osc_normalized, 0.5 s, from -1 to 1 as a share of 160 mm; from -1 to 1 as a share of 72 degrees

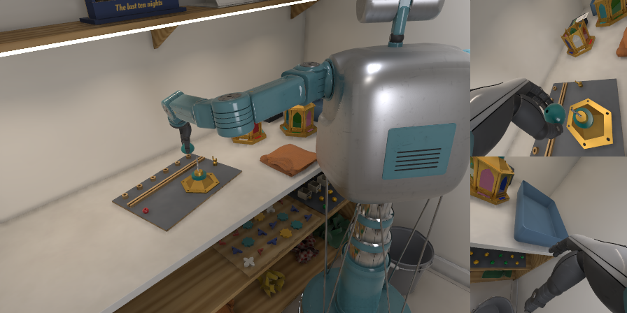R 399 -253 142, 0 0 -100, 100 0 0, 96, tips 15 -12 123, 21 106 124, 4 106 125. L 194 631 181, -1 0 -100, -99 -12 1, 40, tips 15 -18 124, 21 -74 125, 4 -73 125. Base. Camera -878 512 733, 87 -4 -50, -8 -100 -6

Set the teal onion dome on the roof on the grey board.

[0.000, 0.000, 0.000, 0.000, 0.000, 0.000, -1.00, 0.000, 0.000, 0.000, 0.000, 0.000, 0.000, 0.000, 0.000, 0.000, 0.065, -0.144, -0.150, -0.002, 0.002, 0.023, 0.48, 0.006, -0.007, 0.001, -0.001, 0.006, 0.001, -0.002, 0.011, -0.001, 0.000, 0.000, 0.000]
